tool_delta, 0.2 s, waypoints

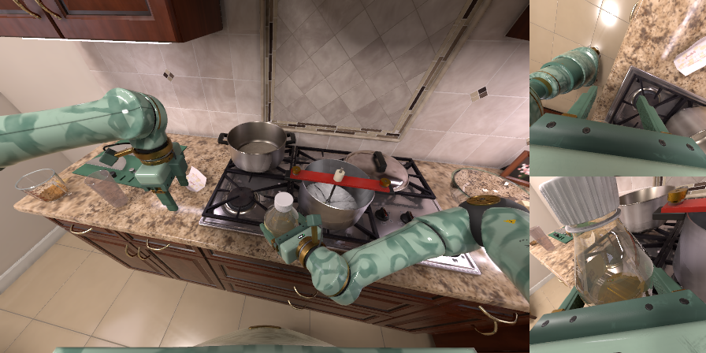R 41 457 275, -47 34 81, 87 1 50, 91. L -220 349 287, 0 100 0, 1 0 100, 70. Base. Head 0 45. Camera 593, 0 71 71, 100 0 0

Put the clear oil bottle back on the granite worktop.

R501500500500500500490 L500500500 B525543530
